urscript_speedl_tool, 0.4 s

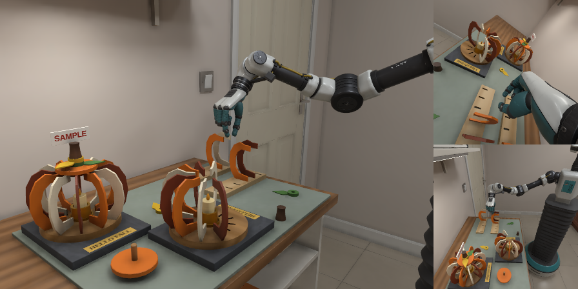R 45 234 1045, 2 99 -10, -73 -6 -68, 6, tips 15 32 125, 15 62 125, 7 43 74, -10 40 66, -21 39 59. Base. Camera 422, 0 25 97, 100 -1 0

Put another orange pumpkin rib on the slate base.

speedl(in_tool([-0.009, -0.072, 0.001, 0.00, 0.12, -0.08]), a=5)
rq_move(239)
set_thumb([0.000, 0.000, 0.000])
set_index([0.000, 0.000, 0.000])
set_middle([0.000, 0.000, 0.000])
set_ring([0.000, 0.000, 0.000])
set_little([0.000, 0.000, 0.000])
set_base([0.000, 0.000, 0.000])
